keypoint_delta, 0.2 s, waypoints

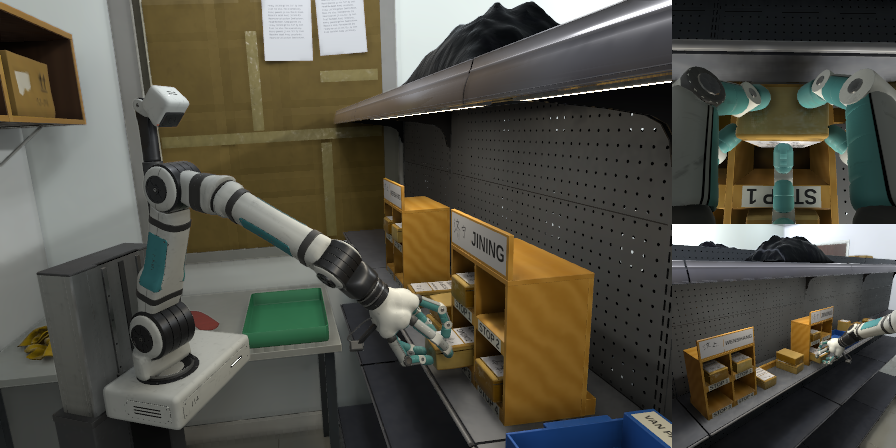R 166 417 805, 70 71 8, 49 -56 66, 54, tips 0 -31 144, 30 -11 144, 27 35 146, -18 24 143, -42 -17 146. Base. Camera 479, -1 21 98, 100 6 0

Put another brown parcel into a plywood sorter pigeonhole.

R509503501504496503500500497t500494501i503500500m494494497r498504501l508506497 B500500500
